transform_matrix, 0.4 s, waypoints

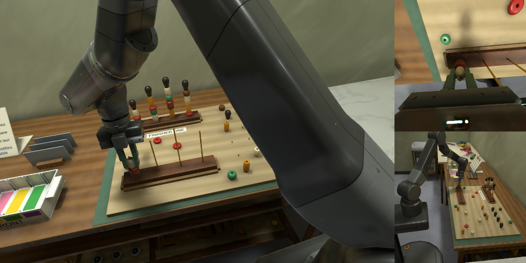R 496 349 99, -14 2 -99, -9 -100 0, 22. Base. Camera 16 243 533, 77 -16 -61, -27 -96 -9
matrix: 0.987 -0.087 -0.136 0.496 -0.086 -0.996 0.015 0.349 -0.137 -0.003 -0.991 0.099; gripper: 0.022
base: 0.000 0.000 0.000

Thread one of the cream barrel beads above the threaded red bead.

matrix: 0.987 -0.088 -0.136 0.496 -0.086 -0.996 0.016 0.349 -0.137 -0.004 -0.991 0.098; gripper: 0.034
